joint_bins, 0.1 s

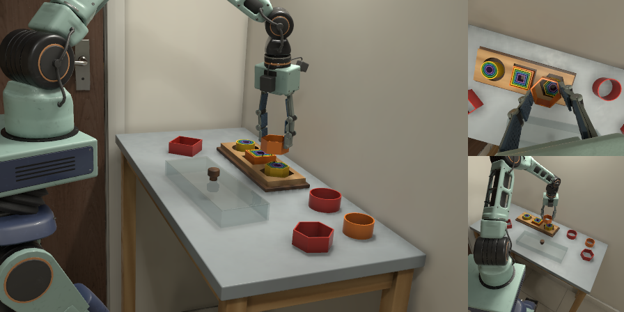R joints -12 44 -39 92 38 52 -52, 579 -138 113, 10 2 -99, 18 -98 0, 61. Torso joints 345. Base. Camera -462 -1088 522, 65 69 -31, 74 -67 6

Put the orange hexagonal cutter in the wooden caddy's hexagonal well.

131 129 129 129 129 126 125 110 128 128 128 128
